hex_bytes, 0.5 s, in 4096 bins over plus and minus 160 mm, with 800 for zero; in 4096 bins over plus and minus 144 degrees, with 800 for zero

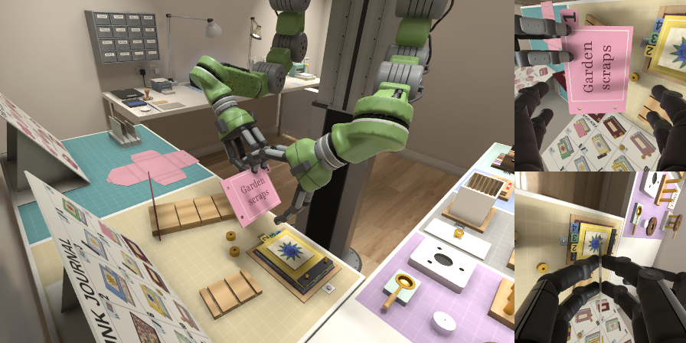R 13 328 600, 49 73 -47, 64 -67 -38, 0, tips 18 -6 147, 18 7 146, -18 6 147, -18 -7 146. L 39 315 494, -59 71 39, 50 70 -51, 120, tips 18 68 146, 18 -68 147, -18 -68 147, -18 69 146. Base. Camera 518, 2 49 87, 100 -5 0

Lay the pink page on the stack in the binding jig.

80A8428277F17F6813FFF8008008008008008008008008008008008007FB7FD8298027FF7FF0BB800800800800800800800800800800800800800800800
